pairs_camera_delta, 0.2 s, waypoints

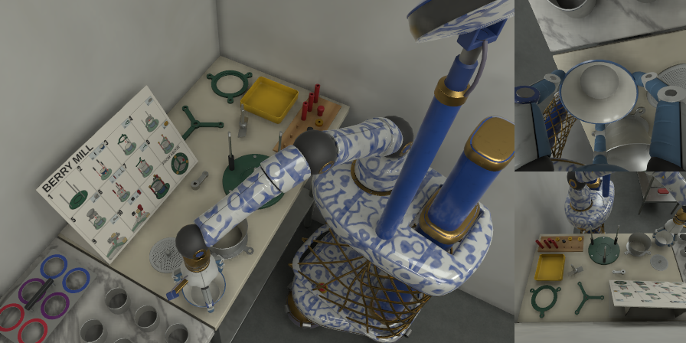R -141 297 1222, 0 58 81, -35 -76 54, 104, tips 0 -63 147, 50 29 146, -52 30 147. Base. Camera 1222, 1 -58 -82

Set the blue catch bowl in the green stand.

position x=+0 y=+0 z=+0 grip=-15 thumb thumb_x=+0 thumb_y=+7 thumb_z=+0 index index_x=-9 index_y=-5 index_z=+0 middle middle_x=+10 middle_y=-5 middle_z=+1
